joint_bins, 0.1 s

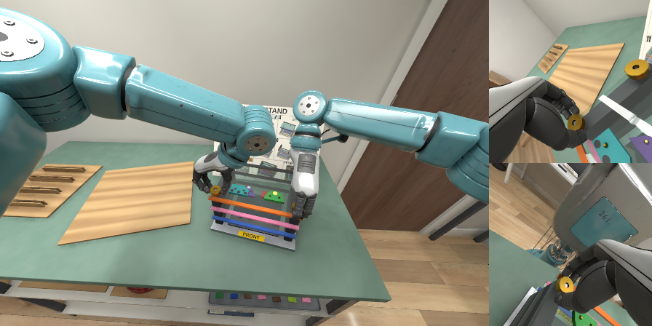R joints 105 24 -94 82 130 -101 -108, 430 -107 168, 0 0 -100, -98 19 0, 25, tips 15 26 124, 24 66 126, 7 66 126. L joints 126 8 -117 97 102 -101 158, 471 106 168, 0 0 -100, -19 -98 0, 27, tips 15 -25 125, 24 -66 126, 7 -67 125. Torso joints 262. Base. Head 4 39. Camera 171 6 507, 77 6 -63, 7 -100 0

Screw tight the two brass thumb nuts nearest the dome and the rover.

128 128 128 128 128 128 128 23 128 129 128 128 128 128 128 128 128 128 128 128 128 128 128 128 61 128 126 128 128 128 128 127 129 128 128 128 128 128 128 128
